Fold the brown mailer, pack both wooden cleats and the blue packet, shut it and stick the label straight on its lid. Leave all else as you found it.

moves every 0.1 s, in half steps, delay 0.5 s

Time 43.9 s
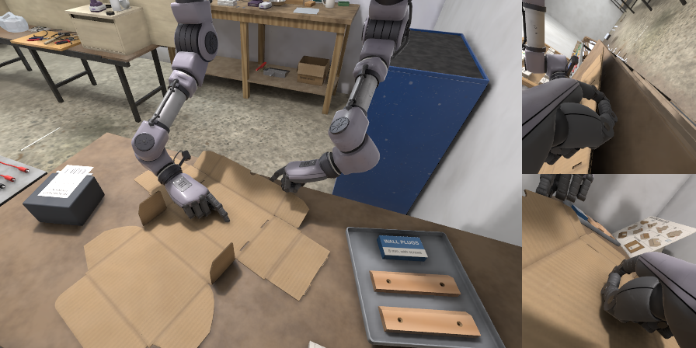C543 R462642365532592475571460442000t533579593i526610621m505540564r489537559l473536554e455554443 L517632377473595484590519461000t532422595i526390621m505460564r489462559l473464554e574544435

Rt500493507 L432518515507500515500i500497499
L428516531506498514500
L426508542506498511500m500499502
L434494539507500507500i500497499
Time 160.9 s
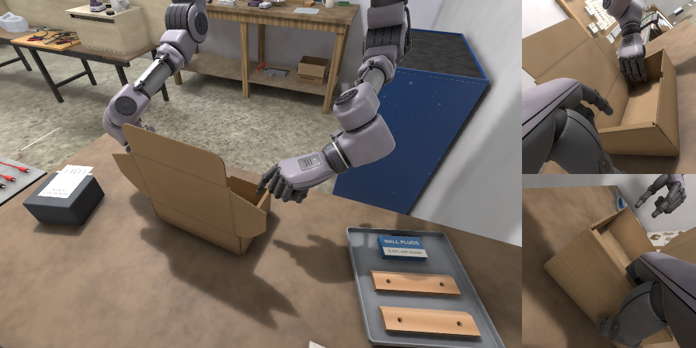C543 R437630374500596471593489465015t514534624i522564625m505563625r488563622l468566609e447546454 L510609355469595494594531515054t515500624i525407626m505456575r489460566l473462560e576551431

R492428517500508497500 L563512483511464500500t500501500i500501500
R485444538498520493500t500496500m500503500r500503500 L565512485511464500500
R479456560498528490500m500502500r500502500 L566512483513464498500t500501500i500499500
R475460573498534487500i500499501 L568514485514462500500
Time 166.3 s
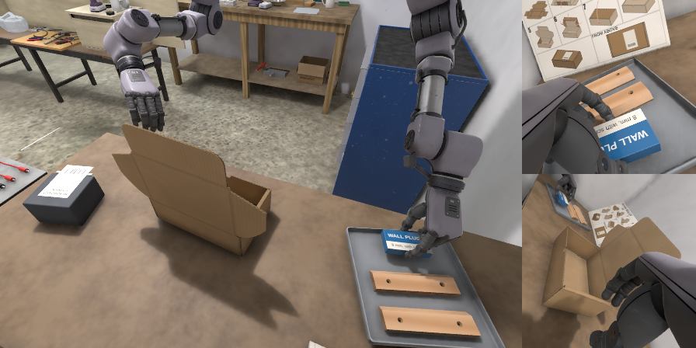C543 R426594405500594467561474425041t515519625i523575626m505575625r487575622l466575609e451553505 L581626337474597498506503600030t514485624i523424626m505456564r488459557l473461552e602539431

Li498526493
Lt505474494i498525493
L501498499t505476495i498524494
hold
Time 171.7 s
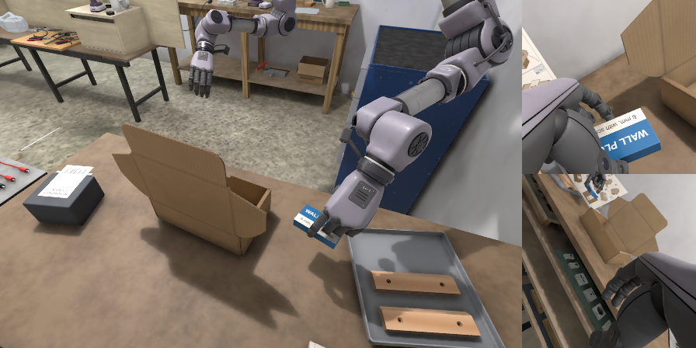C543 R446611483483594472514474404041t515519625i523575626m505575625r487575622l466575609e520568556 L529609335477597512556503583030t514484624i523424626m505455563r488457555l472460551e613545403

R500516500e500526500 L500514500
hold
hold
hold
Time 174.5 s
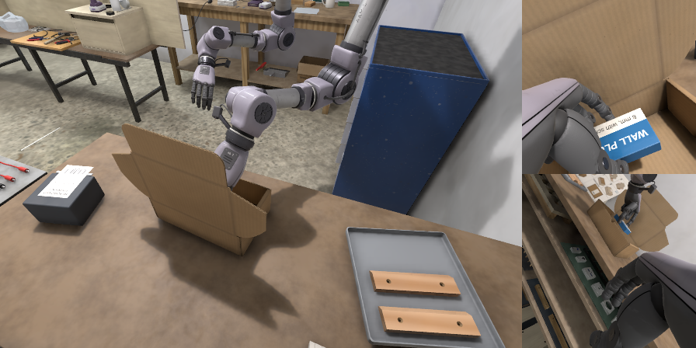C543 R446622483483594472514474404041t515519625i523575626m505575625r487575622l466575609e520582557 L467615362475597509543503590030t514484624i523424626m505455563r488457555l472460551e551578434

L500528500
L500518500
L500514500
L500512500
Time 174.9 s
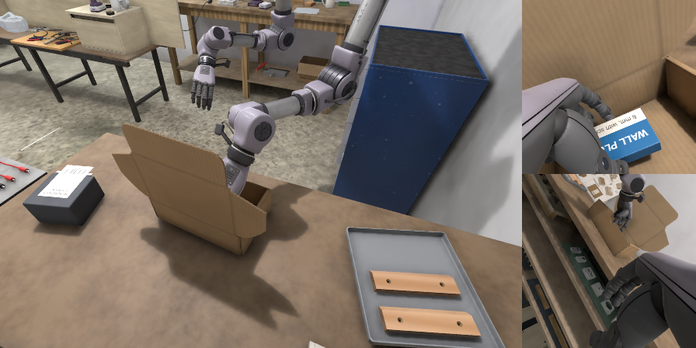C543 R446622483483594472514474404041t515519625i523575626m505575625r487575622l466575609e520582557 L468626362475596509543503590030t514484624i523424626m505455563r488457555l472460551e551579434

L499510499t503484498i498516497
L499506499t501495499i499506499
Lt500499500i500499500
R500500500 Lt500499500
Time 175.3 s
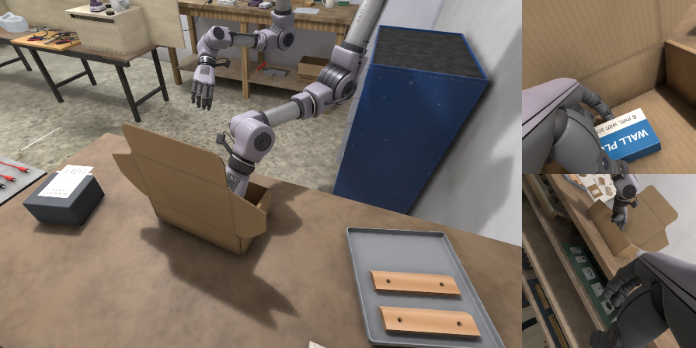C543 R446622483483594472514474404041t515519625i523575626m505575625r487575622l466575609e520582557 L468631362475596508543503590030t514484624i523424626m505455563r488457555l472460551e551579434

Lt500500501i500499500
Lt500501500i500499500
Lt500503500i500498500
Lt501505500i501496500m500501503r500501503l500501502
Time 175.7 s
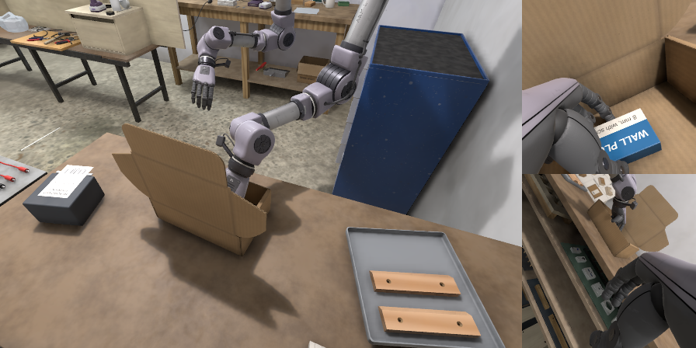C543 R446622483483594472514474404041t515519625i523575626m505575625r487575622l466575609e520582557 L467633362475596509543503590032t514486624i523424626m505455563r488457555l472460551e551578433

Lt501505500m500501506r500501505l501502505
Li500499500m500500506r500501505l501502506
Lt501505500i500499500m500500506r500501506l500501505
Lt500506500i500498500m500500505r500501505l500500504
Lt500506500m500501504r500501504
Lt500505500
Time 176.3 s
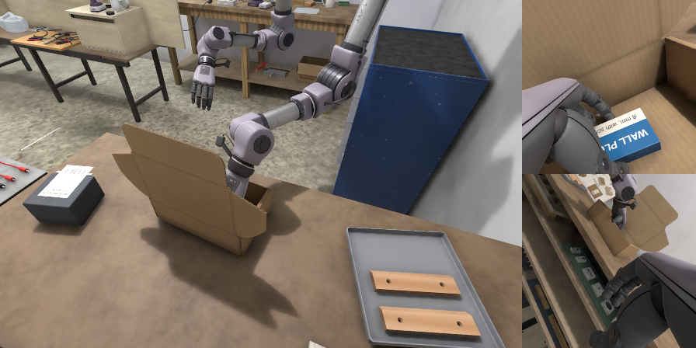C543 R446622483483594472514474404041t515519625i523575626m505575625r487575622l466575609e520582556 L467633361475596509543503590034t514487624i524420626m505455563r488458556l472460551e551578433

Lm500500501
Lt500504500
hold
Lt499502500
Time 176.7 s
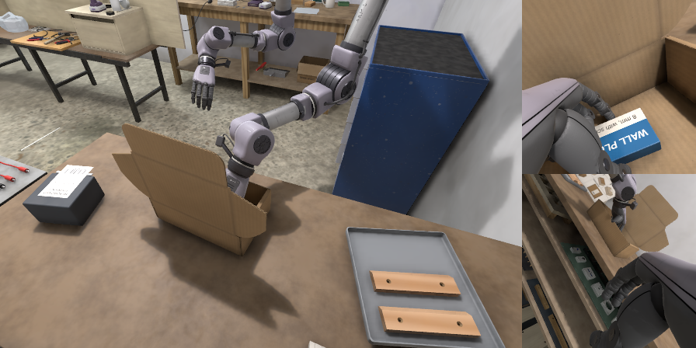C543 R446622483483594472514474404041t515519625i523575626m505575625r487575622l466575609e520582556 L467633361475596508543503590039t515490624i524417626m505456572r489459564l473462558e551578433

hold
L503502503t499501500
L503488503t499500500
L503468503
L500444503t500498500
L501428504
L503414506t500498500
L503414506
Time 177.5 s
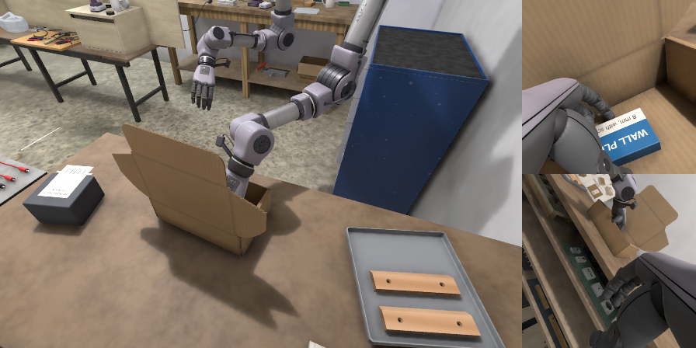C543 R446622483483594472514474404041t515519625i523575626m505575625r487575622l466575609e520582556 L467633362475596509543503590042t516494624i524416626m505457574r489460566l473462559e551578433

L501442504
L500480503
hold
hold
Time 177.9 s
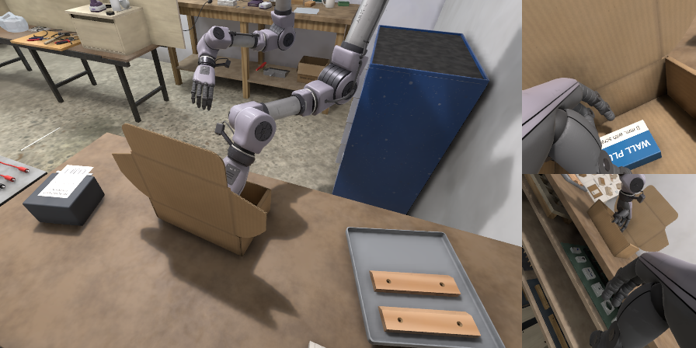C543 R446622483483594472514474404041t515519625i523575626m505575625r487575622l466575609e520582557 L468622362475596508543503590041t515493624i524416626m505457574r489460566l473462559e552579434

hold
hold
Li500499500
Lt500505501i501494501
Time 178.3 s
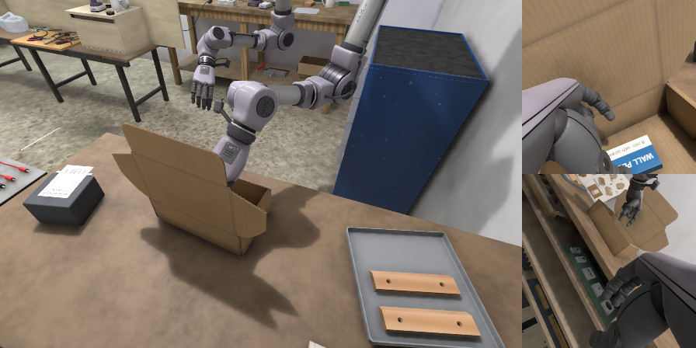C543 R446622483483594472514474404041t515519625i523575626m505575625r487575622l466575609e520582556 L468610363475596508543503590041t515492624i524416626m505457574r489460566l473462559e551579435

Lt500512500i501486500
Lt500517499i501483499
Lt500515498i501487498
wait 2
Li500499500
hold
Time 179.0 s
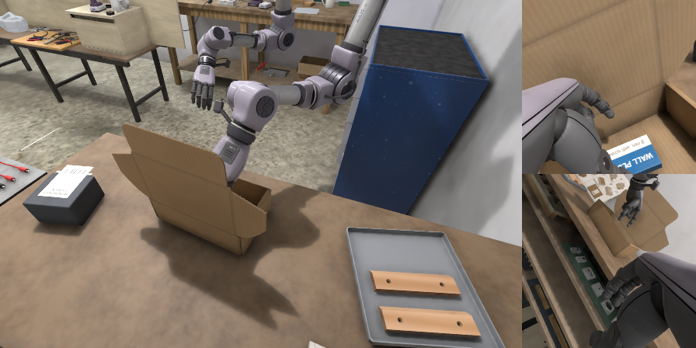C543 R446622483483594472514474404041t515519625i523575626m505575625r487575622l466575609e520582556 L468610363475596508543503590050t515498625i525408627m505457574r489460566l473462559e551579435

hold
hold
L541500486499496499500t501497501i500503501
L582500473499490496500t500495501i500502500
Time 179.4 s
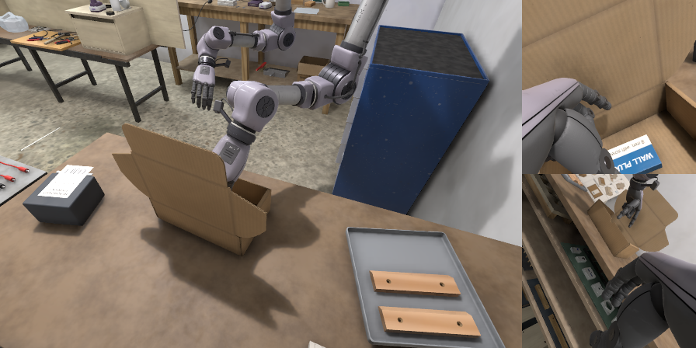C543 R446622483483594472514474404041t515519625i523575626m505575625r487575622l466575609e520582556 L468610363475596508543503590071t515512623i526396625m505457574r489460566l473462559e551579435

L604502464499488496500t500495501i500504501
L600502463499488496500t500491502i500506502
L598504461500488497500t500477502i498520503m500500498r500500498l500500498
L600508460500486497500t500497500i500503500m500500501r500500501l500500501
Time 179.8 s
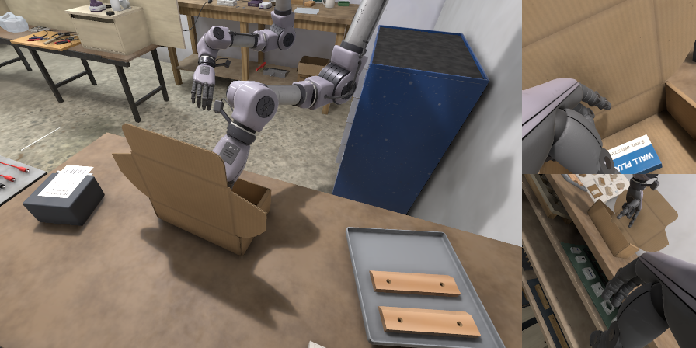C543 R446622483483594472514474404041t515519625i523575626m505575625r487575622l466575609e520582556 L469610363475596508543503590071t515512623i526395625m505457574r489460566l473462559e551579435

L597510457499486499500t500503499i500497498m500500501r500500501l500500501
L594512457499486499500t500506499i501494498
L595516456499486496500t500500499i500501499
L595520456499484496500i500504500
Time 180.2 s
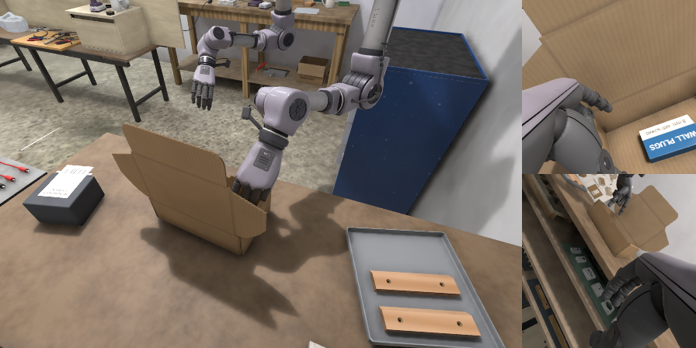C543 R446622483483594472514474404041t515519625i523575626m505575625r487575622l466575609e520582557 L490611356477597505535503594059t515503625i525402627m505456574r489460566l473462559e568581430

L593522459499484496500t500497500i500504500
L593524461499484496500t500496497i500505499
L597524463497484494500t500495496i500504497
L597522463497486494500t500495494i500505494
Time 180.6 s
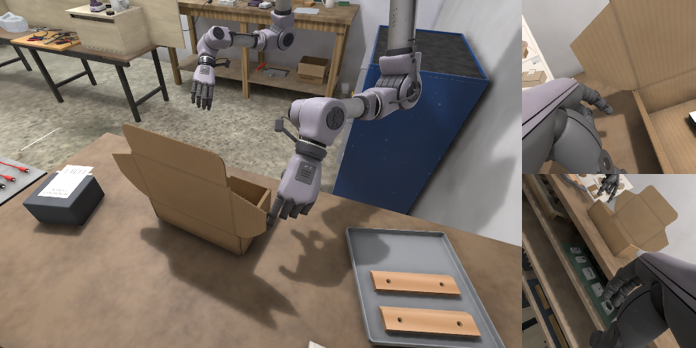C543 R446622483483594472514474404041t515519625i523575626m505575625r487575622l466575609e519582557 L510613347478598502525504597054t515500625i525405626m505456574r489460566l473462560e589577421

L595520464497488497500t500496493i500504493
L597520463497488497500t500496493i500504493
L598522461497488497500t500496493i500504493
L595522461499490499500t500493500i499507499m500500499r500500499l500500499
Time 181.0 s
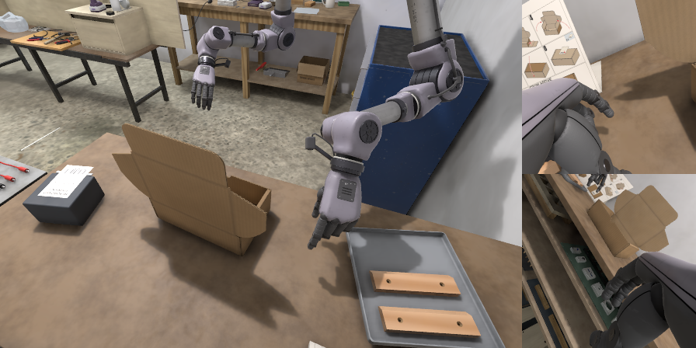C543 R446622483483594472514474404041t515519625i523575626m505575625r487575622l466575609e519582557 L530618338481598499514504599046t515495623i524412625m505456574r489460566l473462560e607569413

L597522460499490499500t500499499i500501499m500500499r500501500l500501500
L597522460499488499500t500498497i500501497m500500501r500500501
L593522461499488499500t500490497i499510496m500500499r500500499l500500499
L587522462500490497500t500501499i500499499m500500501r500499500l500499500
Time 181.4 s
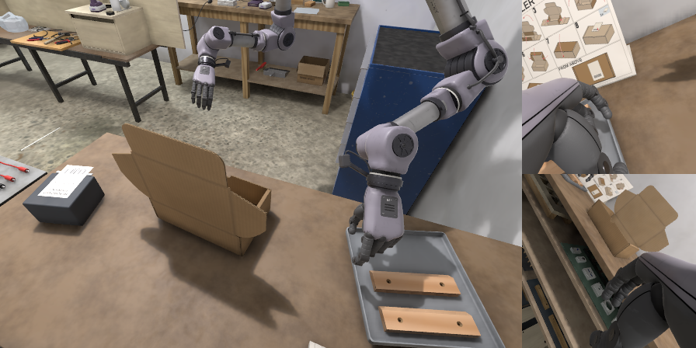C543 R446622483483594472514474404041t515519625i523575626m505575625r487575622l466575609e519582557 L551622330484599495505506600037t516489614i524418616m505456574r489460566l473462560e621556407

L555514475t500499499i500501499m500500499
L520504491499498499500t500503498i500497498m500500501r500500501l500500501
Lt500502498i500498498
L499500501
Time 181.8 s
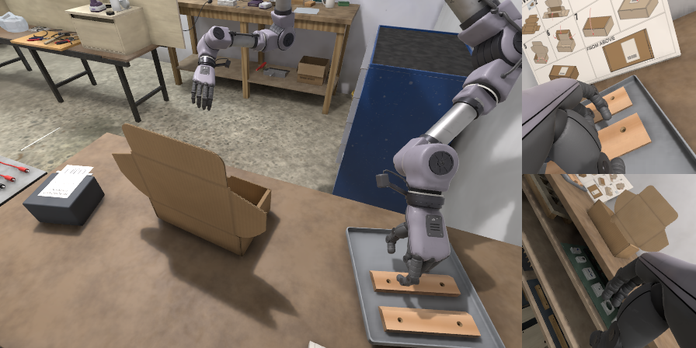C543 R446622483483594472514474404041t515519625i523575626m505575625r487575622l466575609e520582557 L571627321485599493497506600030t516485611i524422612m505457574r489460566l473463560e628545403

L500502500
L499512499t500501500
L497522500
L496528501
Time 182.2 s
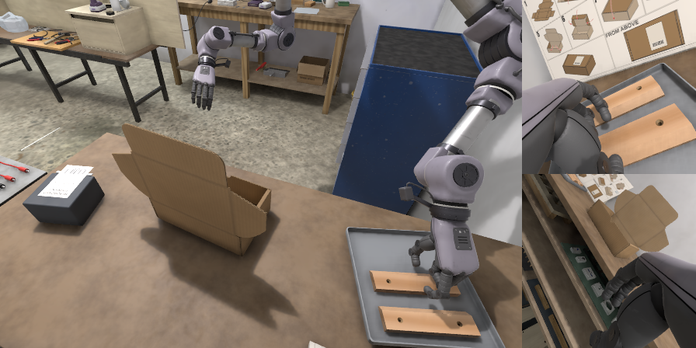C543 R446622483483594472514474404041t515519625i523575626m505575625r487575622l466575609e520582557 L581629317486599492494507600027t516483610i524424610m505457574r489460566l473462560e630543401

L497526503500498500500
L499520504
L500516506
L501514504
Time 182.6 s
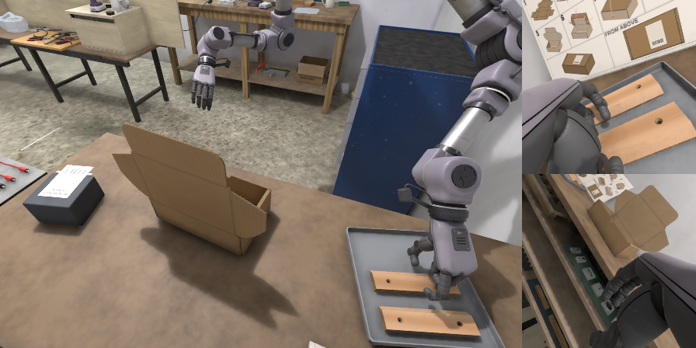C543 R446622483483594472514474404041t515519625i523575626m505575625r487575622l466575609e520582556 L581631317487599492494507600031t515485609i524422610m505456575r489460566l473462560e629544402

L500514503
hold
L500510503t500498500i500502499
Li500503499m500500499r500500499
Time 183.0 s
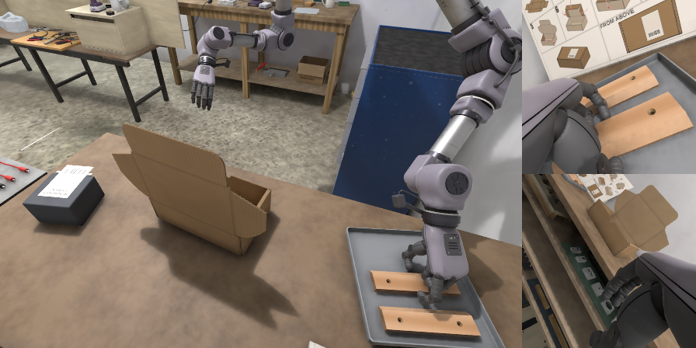C543 R446622483483594472514474404041t515519625i523575626m505575625r487575622l466575609e520582556 L580636317486599492493507600031t515485609i524422610m505456575r489460566l473462560e626550405

Lt500493499i499508498m500500497r500500498l500500498
Lt501487498i499512496r500500497l500500497
Lt501486498i499512496m500500497r500500497
Lt500499501i500499501m500500502r500500502l500500502
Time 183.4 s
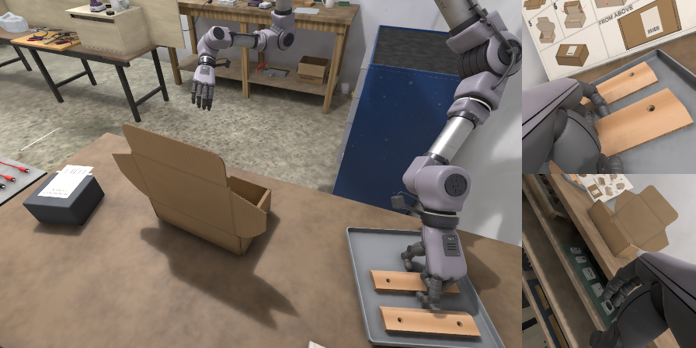C543 R447622483483594472514474404041t515519625i523575626m505575625r487575622l466575609e520582556 L580637318487599493493506600030t515485608i524422610m505456575r489460566l473462560e625552406

Lt500497501i500500501l500500502
Lt501492500i500506499m500500501r500500501l500499500
Lt501487499i499512496m500500497r500500497l500500497
Lt501484498i499515495
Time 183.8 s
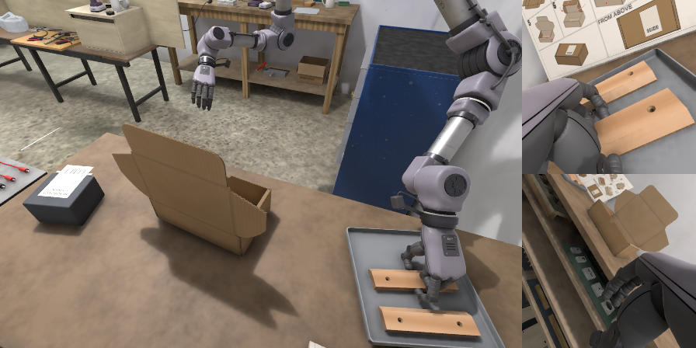C543 R446622483483594472514474404041t515519625i523575626m505575625r487575622l466575609e520582556 L580637318487599493493506600025t515482607i523427608m505456572r489460564l473462557e625552406

Lt502482497i499516494m500500497r500500497l500500498
Lt502478495i498518492m500500497r500500497l500500498
L501506501m500500497l500500498
L501502501m500500497r500500497l500500498
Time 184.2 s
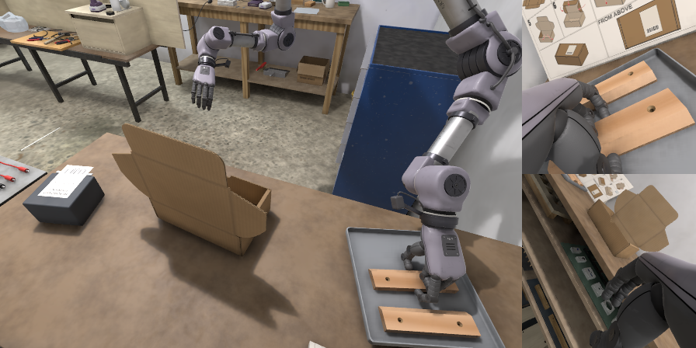C543 R446622483483594472514474404041t515519625i523575626m505575625r487575622l466575609e520582556 L580637318487599493493506600025t515482607i523427609m505456573r489460565l473462558e625552406

L501496501i499518493m500500497l500499498
L500490500t503479494i499517493m500500497r500499497l500499498
L501484499
L501478499t505481494i499516494m500499498l500499498
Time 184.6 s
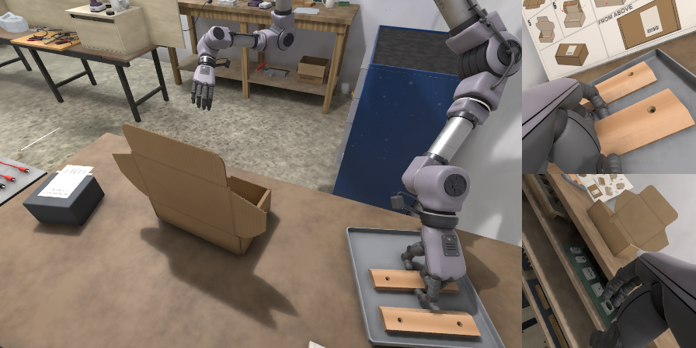C543 R446622483483594472514474404041t515519625i523575626m505575625r487575622l466575609e520582556 L580637318486599493493506600025t515482608i523428609m505456569r489460561l473462555e625552406

L500472500r500499499
L500464500t504482494i499515494l500499499
L499458499r500499499
L499472499t504483494i499514495r500499499
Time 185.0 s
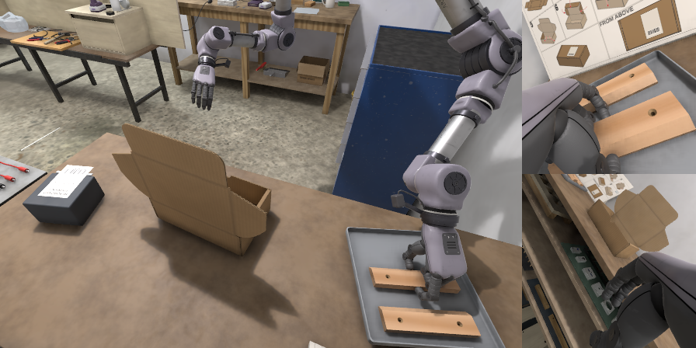C543 R446622483483594472514474404041t515519625i523575626m505575625r487575622l466575609e520582556 L580636318486599492493507600024t513481609i523428609m505456565r488459558l473461553e626551405

L500490500
hold
Li499513495
L493498502t504484495
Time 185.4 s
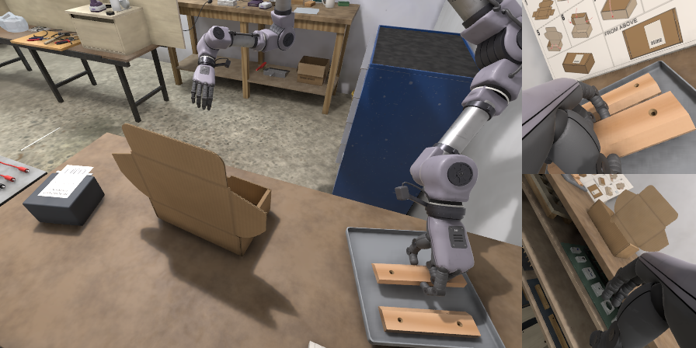C543 R446622483483594472514474404041t515519625i523575626m505575625r487575622l466575609e520582557 L580629318487599492493507599024t514481609i523428609m505455563r488458556l472460551e630544402

L461490518500504500500
L426480537503506500500
L406476546503508500500
L405476544501508501500
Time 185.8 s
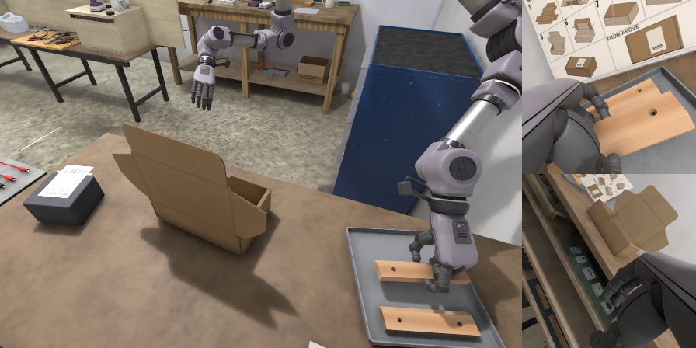C543 R446622483483594472514474404041t515519625i523575626m505575625r487575622l466575609e520582557 L580627318486599492493507599024t514481609i523428609m505455563r488457555l472460551e631539400

L403476543501506501500
L403476540501506501500
L400476537500506503500
L402476536500506503500
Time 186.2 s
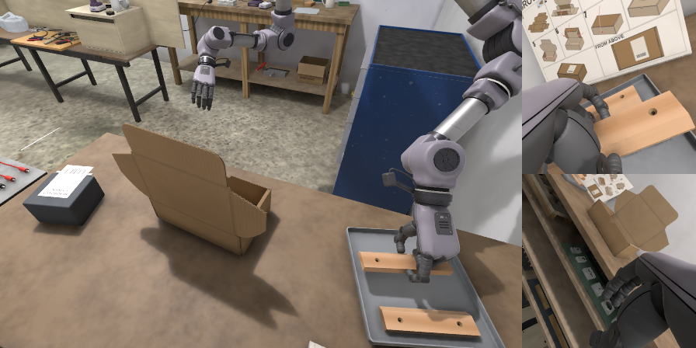C543 R446622483483594472514474404041t515519625i523575626m505575625r487575622l466575609e520582556 L570624323486599493496506600024t515481609i523428609m505455563r488457555l472460551e631541400

L402476536499508501500
L402476536499510501500
L399474536499512501500
L402474536497512500500
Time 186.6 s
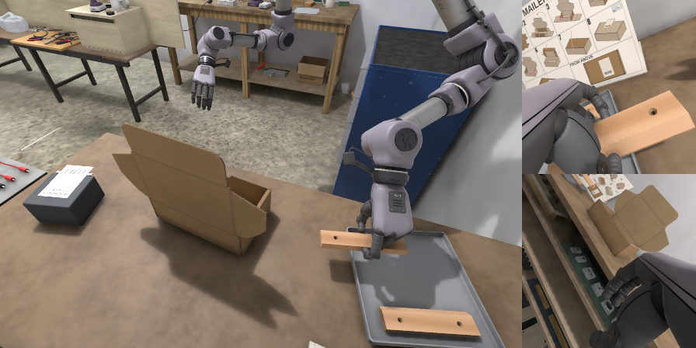C543 R446622483483594472514474404041t515519625i523575626m505575625r487575622l466575609e520582556 L549619332485599495500505600024t515481609i523428609m505455563r488457555l472460551e624553406

L402472536496514499500
L403474537497516497500
L402476539499518499500
L400482540500518497500
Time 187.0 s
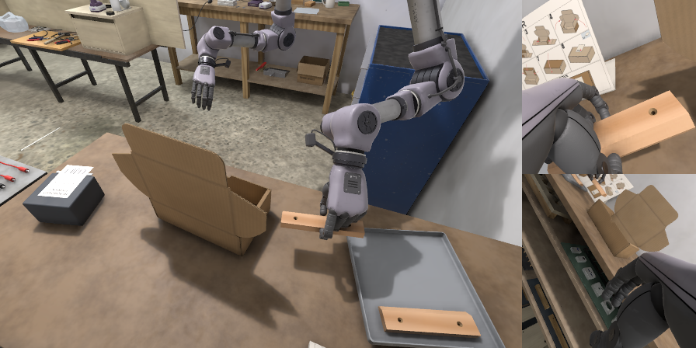C543 R446622483483594472514474404041t515519625i523575626m505575625r487575622l466575609e520582556 L529614340484599495506506600024t515481609i523428609m505455563r488457555l472460551e608569414

L400494540500516497500t503484494i499512496
L400502537500514497500
L402516536501512499500
L404528533501508501500
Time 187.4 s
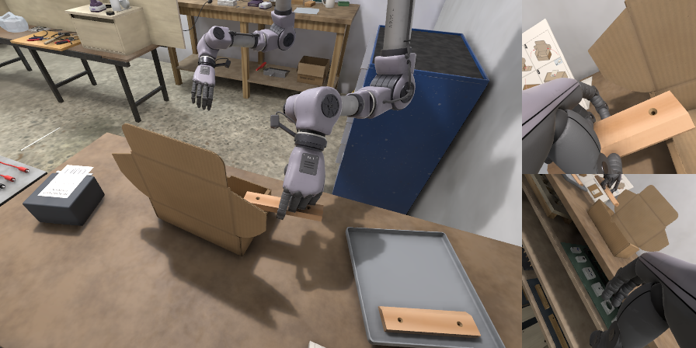C543 R446622483483594472514474404041t515519625i523575626m505575625r487575622l466575609e520582556 L508608347484599494517508598024t515481609i523428609m505455563r488457555l472460551e586578423

L406540532
L417546526501502504500
L447532515
L482512505
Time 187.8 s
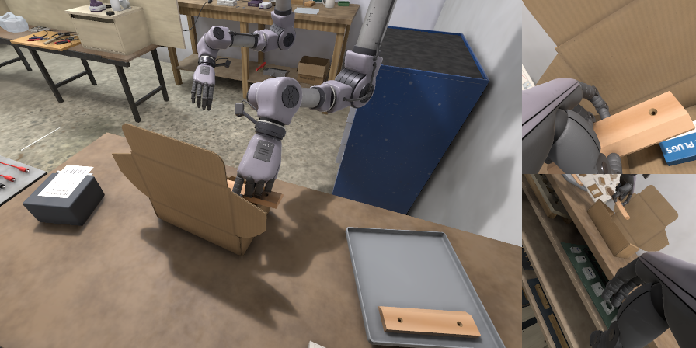C543 R446622483483594472514474404041t515519625i523575626m505575625r487575622l466575609e520582556 L487607356486599496528508596024t515481609i523428609m505455563r488457555l472460551e563581432

hold
L503500500500500500500
L501502499
L501520499
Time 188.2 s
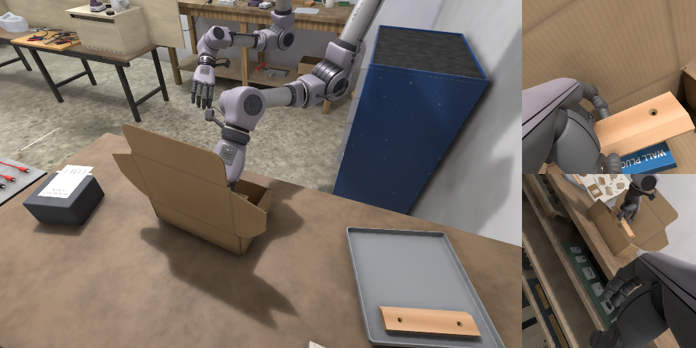C543 R446622483483594472514474404041t515519625i523575626m505575625r487575622l466575609e520582556 L468616362485599498532507595024t515481609i523428609m505455563r488457555l472460551e547578438

L503542500
L501552501
L501552501
L500542500
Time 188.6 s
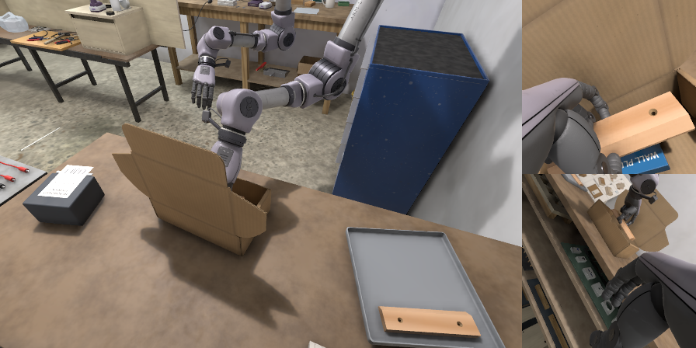C543 R446622483483594472514474404041t515519625i523575626m505575625r487575622l466575609e520582556 L467616362484599498531507595024t515481609i523428609m505455563r488457555l472460551e545577438

L500532500
L500520500
L500514500
L500512500
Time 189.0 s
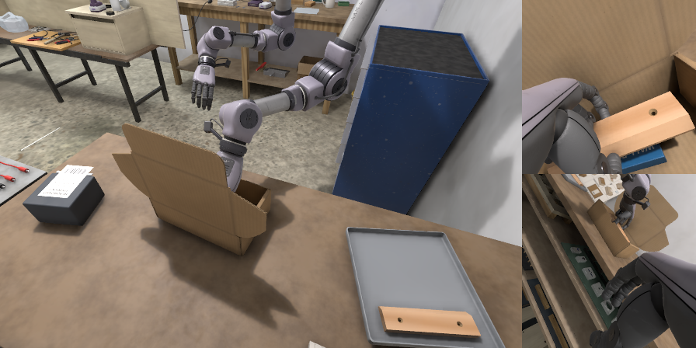C543 R446622483483594472514474404041t515519625i523575626m505575625r487575622l466575609e520582556 L468625362485599498531507595024t515481609i523428609m505455563r488457555l472460551e546578438

L500512500t503488496i499510497
Lt501496499i500504499
Lt500500501i500499500
Lt500501501
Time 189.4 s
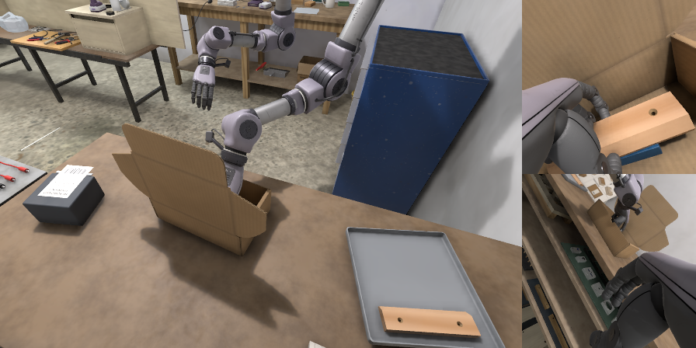C543 R446622483483594472514474404041t515519625i523575626m505575625r487575622l466575609e520582556 L468631362484599498531507595024t515481609i523428609m505455563r488457555l472460551e546578438

hold
Lt500502501i500500499
Li500499500
Lt500504501i500497501
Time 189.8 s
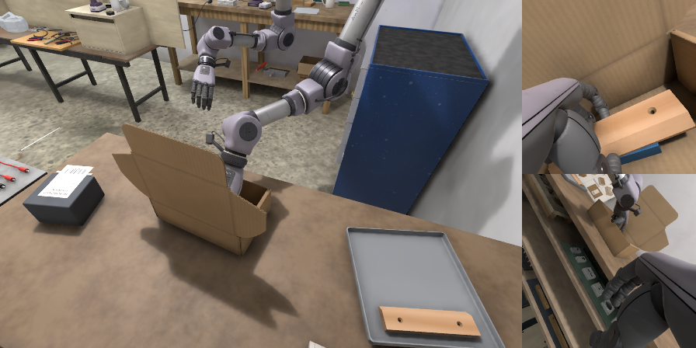C543 R446622483483594472514474404041t515519625i523575626m505575625r487575622l466575609e520582556 L467632362484599498531507595025t515481608i523427609m505455563r488457555l472460551e546577437

Li500497501
Lt500502500m500500501r500500501
Lt501500500m500501505r500502505l500501504
Lt501499499m500502507r500503506
Lm500501507r500502507l500501505
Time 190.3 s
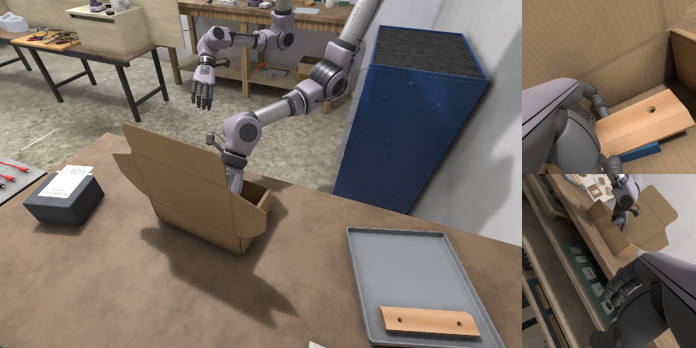C543 R446622483483594472514474404041t515519625i523575626m505575625r487575622l466575609e520582556 L468633362484599498531507595028t514484609i523425609m505455563r488457555l472460551e546577437

Lm500500505r500501505l500501504
Lm500499504r500500504l500501504
L500498500
L500484500
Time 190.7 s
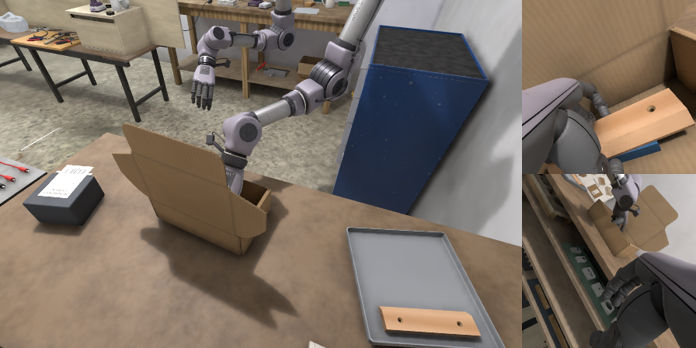C543 R446622483483594472514474404041t515519625i523575626m505575625r487575622l466575609e520582556 L468633362484599498531507595032t515486610i524422610m505456565r488458557l472460552e546577437

L500466500
L500444503
L501430504
L503416506
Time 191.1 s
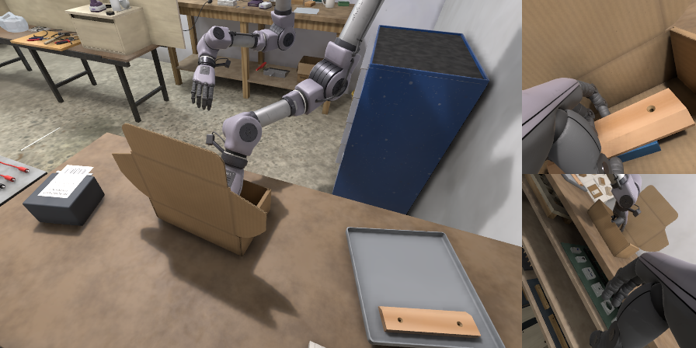C543 R446622483483594472514474404041t515519625i523575626m505575625r487575622l466575609e520582556 L468633362484599498531507595031t515486609i524422610m505457573r489460565l473462558e546577437

L511414503
L545444488501498499500
L584478473501494499500
L605498460501492499500
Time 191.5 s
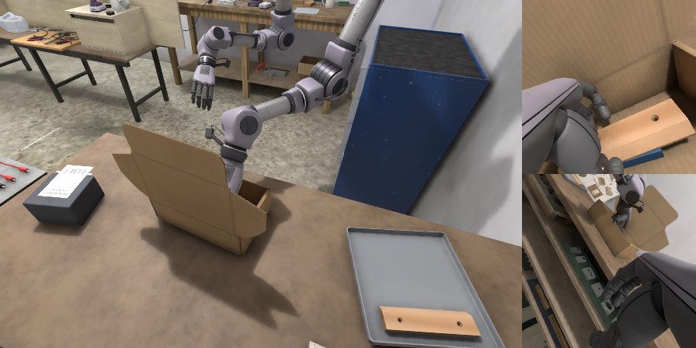C543 R446622483483594472514474404041t515519625i523575626m505575625r487575622l466575609e520582556 L468626362484599498531507595031t515486609i524422610m505456574r489460566l473462559e546578438

L608502454501492499500
L599504451501492499500
L601508447500492500500
L599512446499492501500
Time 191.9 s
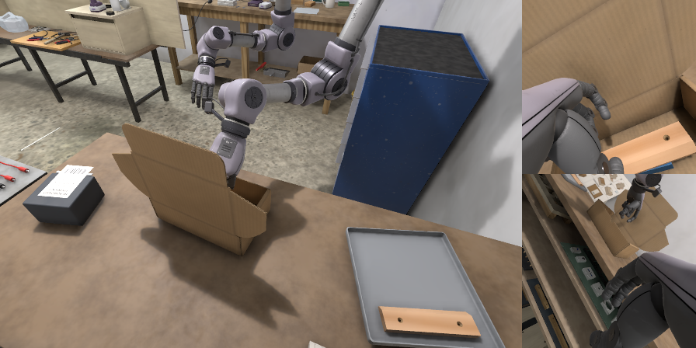C543 R446622483483594472514474404041t515519625i523575626m505575625r487575622l466575609e520582557 L471610362484599498531507595031t515486609i524422610m505456574r489460566l473462559e548578439

L599512443499490501500
L595514442499488501500
L592518439497488500500
L591522440499490499500
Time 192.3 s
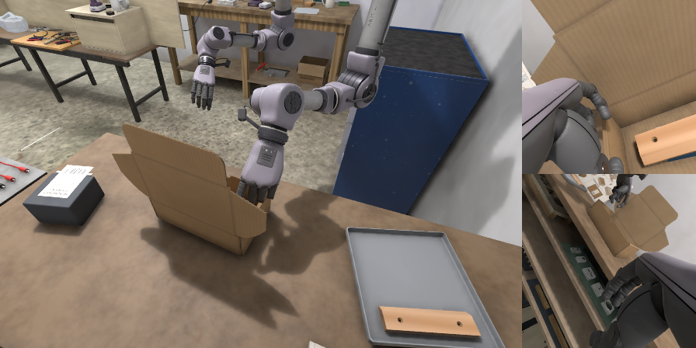C543 R446622483483594472514474404041t515519625i523575626m505575625r487575622l466575609e519582557 L493610353485599498525506597031t515486609i524422610m505456574r489460566l473462559e568581431

L592522439499490499500
L592522439499488499500
L589522439501490499500
L592522439501490499500
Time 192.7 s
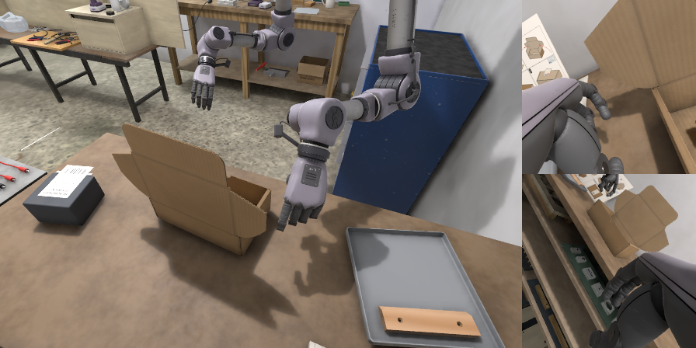C543 R446622483483594472514474404041t515519625i523575626m505575625r487575622l466575609e519582557 L514613341484599496518507598031t515486609i524422610m505456574r489460566l473462559e590576419

L594520437501490499500
L592522439500490500500
L592524439500490500500
L594524440500490500500
